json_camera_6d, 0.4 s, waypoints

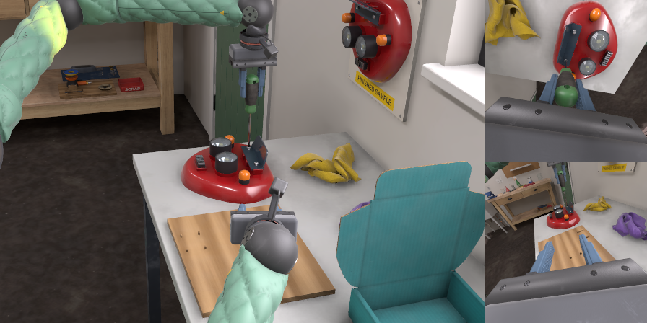R 30 92 1203, -5 -22 97, 100 2 6, 50. L 22 -177 1637, -4 88 48, -96 9 -25, 32. Camera 1608, 4 -88 -47
{"right": {"position": [0.030, 0.092, 1.203], "rotation": [0.030, -0.975, -0.218, 0.998, 0.018, 0.056], "gripper": 0.050}, "left": {"position": [0.022, -0.177, 1.637], "rotation": [0.260, 0.473, -0.842, -0.965, 0.093, -0.246], "gripper": 0.032}}

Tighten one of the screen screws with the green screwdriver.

{"right": {"position": [0.030, 0.092, 1.203], "rotation": [0.030, -0.976, -0.217, 0.998, 0.018, 0.056], "gripper": 0.050}, "left": {"position": [0.021, -0.174, 1.640], "rotation": [-0.050, 0.468, -0.882, -0.998, -0.058, 0.026], "gripper": 0.000}}
